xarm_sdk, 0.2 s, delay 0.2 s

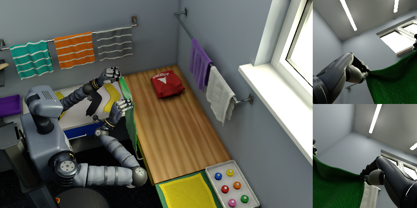R 486 21 1196, 98 21 -1, 1 0 100, 0, tips 15 43 125, 22 53 126, 4 50 125, -12 47 121, -28 49 109. L 515 223 1195, 89 -45 -1, -1 0 -100, 0, tips 16 -41 124, 22 -51 126, 5 -47 126, -12 -46 122, -28 -88 110. Base. Camera 104 -1084 2397, 30 62 -73, 89 -45 -1
right.set_servo_cartesian([486.4, 20.5, 1195.6, 90.7, 0.1, 101.9])
right.set_gripper_position(0)
right.move_thumb(15.4, 43.5, 124.6)
right.move_index(21.7, 52.6, 126.3)
right.move_middle(3.8, 50.0, 125.2)
right.move_ring(-12.4, 46.7, 121.2)
right.move_little(-28.0, 48.5, 109.2)
left.set_servo_cartesian([514.8, 223.1, 1195.5, -90.6, 0.0, -116.6])
left.set_gripper_position(0)
left.move_thumb(15.6, -40.8, 123.9)
left.move_index(22.2, -50.6, 125.8)
left.move_middle(4.5, -47.5, 125.9)
left.move_ring(-12.3, -46.3, 121.8)
left.move_little(-27.7, -88.1, 109.6)
base.move(0.0, 0.0, 0.0)

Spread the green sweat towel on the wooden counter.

right.set_servo_cartesian([492.2, 19.9, 1148.0, 97.2, 0.1, 101.9])
right.move_thumb(20.7, 83.4, 100.3)
right.move_index(18.5, 26.3, 113.3)
right.move_middle(5.0, 38.6, 118.7)
right.move_ring(-12.4, 47.1, 121.2)
right.move_little(-27.8, 49.4, 109.1)
left.set_servo_cartesian([521.3, 221.6, 1148.2, -97.0, 0.0, -118.4])
left.move_thumb(21.0, -78.5, 101.4)
left.move_index(18.1, -27.4, 113.6)
left.move_middle(5.0, -35.6, 118.5)
left.move_ring(-12.4, -47.0, 121.5)
left.move_little(-27.6, -88.9, 109.7)
base.move(0.1, 0.0, 0.0)
